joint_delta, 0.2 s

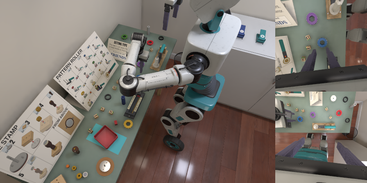R joints 134 23 -87 104 -46 98 -95, 301 -54 1181, 0 0 -100, 0 -100 0, 128. L joints 89 48 -86 120 -89 93 -8, 385 181 932, 0 0 -100, -98 -18 0, 38. Torso joints 355. Base. Camera -8 861 1859, 28 -48 -83, -86 -50 0

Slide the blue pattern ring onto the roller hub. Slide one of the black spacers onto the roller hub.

R502501501503501499502500 L501502501504500501507500 B544502542
